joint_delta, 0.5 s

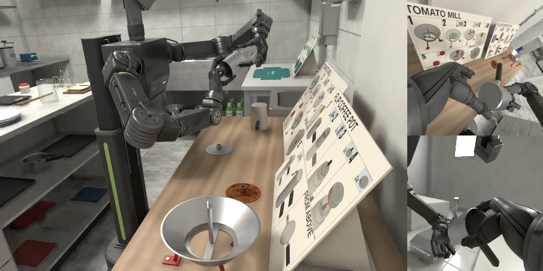R joints 51 51 -80 119 -124 -61 145, 427 -44 268, 63 68 38, -54 3 84, 63, tips 13 4 104, 20 79 106, 5 80 105, -8 36 47, -18 35 43. L joints 86 37 -63 86 121 -77 62, 498 32 309, -63 -68 -37, -74 40 54, 81, tips 13 11 103, 18 -88 105, 3 -90 106, -11 -90 102, -24 -88 86. Torso joints 705. Base. Camera 612 -1159 461, -24 90 -38, 97 23 -6

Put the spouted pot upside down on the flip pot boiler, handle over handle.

R500500500499500499500485t501524497i499489501m500488499r500499500l501499501 L458529487646463653528500t500500500i500499499m500500500l500500500 B500500500
